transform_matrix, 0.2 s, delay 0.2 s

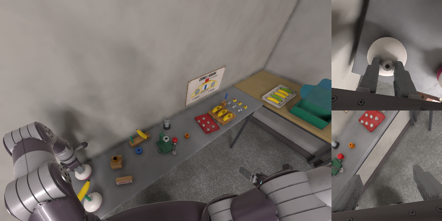R 234 -435 215, 73 1 -69, -26 -92 -28, 94. L 420 427 81, -2 0 -100, -79 -62 2, 30. Base. Camera 22 -10 879, 70 -9 -70, -12 -99 0
right matrix: 0.638 -0.256 0.726 0.234 -0.382 -0.924 0.010 -0.435 0.669 -0.284 -0.687 0.215; gripper: 0.094
left matrix: 0.617 -0.787 -0.023 0.420 -0.787 -0.617 0.002 0.427 -0.016 0.017 -1.000 0.081; gripper: 0.030
base: 0.000 0.000 0.000

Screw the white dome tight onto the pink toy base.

right matrix: 0.637 -0.256 0.727 0.233 -0.382 -0.924 0.010 -0.436 0.669 -0.284 -0.687 0.215
left matrix: 0.618 -0.786 -0.024 0.420 -0.786 -0.618 0.002 0.426 -0.017 0.018 -1.000 0.074; gripper: 0.000
